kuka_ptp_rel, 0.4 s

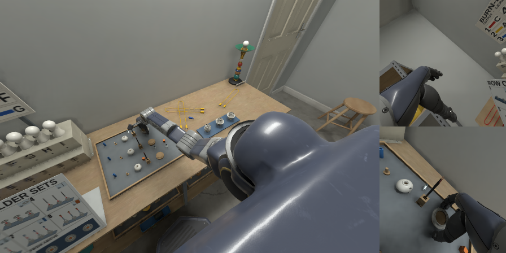R joints 10 50 -23 31 16 -40 3, 712 -224 27, 2 0 -100, 100 0 2, 68, tips 15 5 124, 24 88 125, 6 88 125, -10 40 66, -21 39 59. L joints 82 28 -72 134 -39 -82 33, 398 458 392, 34 71 -62, -45 -46 -77, 96, tips 15 12 123, 21 -106 124, 4 -106 125, -13 -107 122, -28 -104 102. Torso joints 608. Base. Head -43 49. Camera 90 -53 716, 47 -45 -76, -69 -73 0

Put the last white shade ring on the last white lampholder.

R: PTP_REL {A1 -0.09, A2 0.15, A3 0.02, A4 -0.44, A5 0.10, A6 0.26, A7 -0.09}
R: GRIP(59.2)
R: SET_thumb({thumb_x 0.0, thumb_y 5.6, thumb_z 0.0})
R: SET_index({index_x 0.1, index_y -7.4, index_z 0.1})
R: SET_middle({middle_x 0.0, middle_y -4.7, middle_z 0.0})
